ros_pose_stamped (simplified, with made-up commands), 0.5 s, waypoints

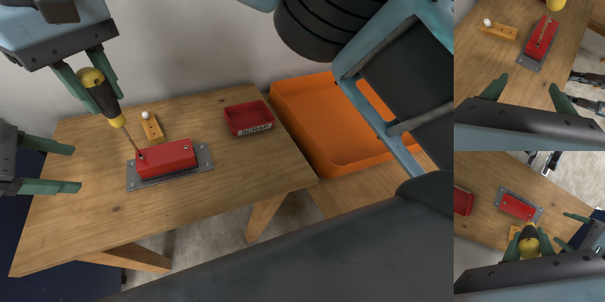R 476 91 220, -3 0 -100, -66 75 2, 31. L 452 207 107, 14 -55 -82, -97 -26 1, 85. Base. Camera 197 -22 400, 56 -17 -81, -30 -96 0
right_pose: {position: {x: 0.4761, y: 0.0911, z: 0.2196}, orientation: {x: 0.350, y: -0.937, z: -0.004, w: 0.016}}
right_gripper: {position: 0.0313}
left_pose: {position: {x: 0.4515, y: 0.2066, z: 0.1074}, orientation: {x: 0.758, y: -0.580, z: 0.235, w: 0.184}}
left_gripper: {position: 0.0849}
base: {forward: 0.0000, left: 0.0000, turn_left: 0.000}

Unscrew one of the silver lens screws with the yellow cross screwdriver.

right_pose: {position: {x: 0.4761, y: 0.0911, z: 0.2256}, orientation: {x: 0.114, y: -0.993, z: -0.005, w: 0.020}}
right_gripper: {position: 0.0000}
left_pose: {position: {x: 0.4530, y: 0.2062, z: 0.1062}, orientation: {x: 0.758, y: -0.580, z: 0.235, w: 0.184}}
base: {forward: 0.0001, left: 0.0002, turn_left: 0.000}
